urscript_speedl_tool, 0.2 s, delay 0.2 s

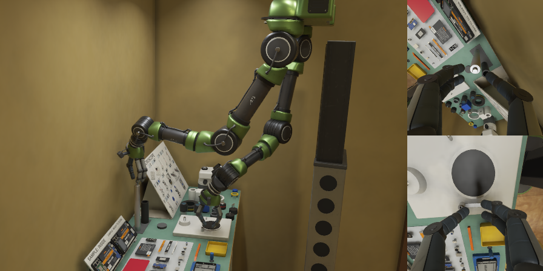R 43 751 1513, 0 100 0, 99 0 -14, 21, tips 0 -19 146, 12 19 147, -12 18 146. L -271 563 1547, 3 100 -3, -66 5 75, 38, tips 0 28 146, 12 -27 147, -12 -27 147. Base. Camera 1591, 1 23 97, 100 -3 0

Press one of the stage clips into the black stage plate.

speedl(in_tool([0.000, -0.002, 0.041, 0.00, 0.00, 0.00]), a=5) # right
rq_move(213) # right
set_thumb([0.000, 0.000, 0.000]) # right
set_index([0.000, 0.000, 0.000]) # right
set_middle([0.000, 0.000, 0.000]) # right
speedl(in_tool([0.000, 0.000, 0.000, 0.00, 0.00, 0.00]), a=5) # left
rq_move(178) # left
set_thumb([0.000, 0.000, 0.000]) # left
set_index([0.000, 0.000, 0.000]) # left
set_middle([0.000, 0.000, 0.000]) # left
set_base([0.000, 0.000, 0.00])
